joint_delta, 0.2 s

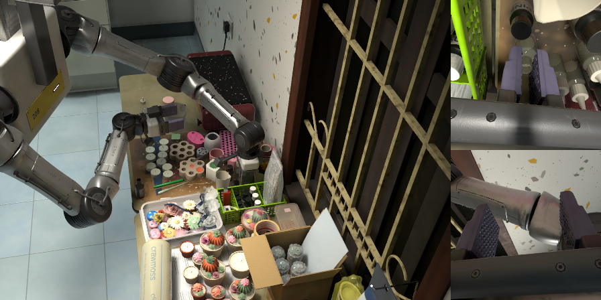R joints 34 -5 -89 96 -51 -63 80, 384 244 203, 85 53 0, -53 85 0, 67. L joints 61 20 -76 55 65 -77 59, 635 174 57, 0 0 -100, -40 91 0, 12. Torso joints 127. Base. Camera 792 -1059 1279, -14 73 -67, 98 21 3

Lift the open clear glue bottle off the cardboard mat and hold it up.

L500500500500500500500488 B500500500
